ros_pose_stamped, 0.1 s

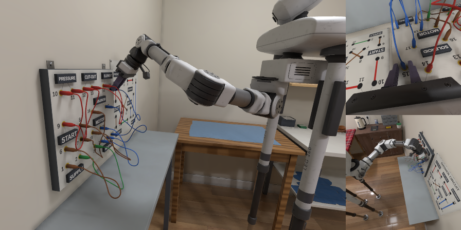R 871 -64 1149, 58 -7 -81, 13 99 1, 26. Base. Camera 616 773 1247, 0 -97 -24, -100 -1 6
pose: {position: {x: 0.8714, y: -0.0640, z: 1.1493}, orientation: {x: 0.063, y: 0.949, z: -0.016, w: 0.307}}
gripper: {position: 0.0256}
base: {forward: 0.0000, left: 0.0000, turn_left: 0.000}

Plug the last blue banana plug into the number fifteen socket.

pose: {position: {x: 0.8458, y: -0.0609, z: 1.1731}, orientation: {x: 0.063, y: 0.949, z: -0.016, w: 0.307}}
base: {forward: -0.0001, left: 0.0000, turn_left: 0.000}
